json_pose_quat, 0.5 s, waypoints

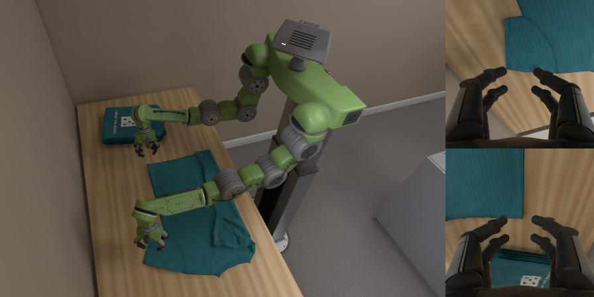R 574 -272 952, 0 0 -100, 100 -1 0, 40, tips 19 -28 147, 18 28 147, -18 27 146, -18 -28 147. L 661 210 950, 0 0 -100, -88 48 0, 43, tips 19 29 146, 18 -30 147, -18 -30 146, -18 30 147. Base. Camera 682 754 2100, -31 -60 -74, -92 37 8
{"right": {"position": [0.574, -0.272, 0.952], "rotation": [0.001, 0.709, 0.705, 0.000], "gripper": 0.040, "thumb": [0.019, -0.028, 0.147], "index": [0.018, 0.028, 0.147], "middle": [-0.018, 0.027, 0.146], "ring": [-0.018, -0.028, 0.147]}, "left": {"position": [0.661, 0.210, 0.950], "rotation": [0.000, -0.510, 0.860, 0.000], "gripper": 0.043, "thumb": [0.019, 0.029, 0.146], "index": [0.018, -0.030, 0.147], "middle": [-0.018, -0.030, 0.146], "ring": [-0.018, 0.030, 0.147]}, "base": [0.000, 0.000, 0.000]}

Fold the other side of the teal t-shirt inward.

{"right": {"position": [0.573, -0.268, 0.858], "rotation": [0.002, 0.709, 0.705, 0.000], "gripper": 0.039, "thumb": [0.019, -0.027, 0.147], "ring": [-0.018, -0.027, 0.146]}, "left": {"position": [0.666, 0.205, 0.858], "thumb": [0.019, 0.030, 0.146]}}
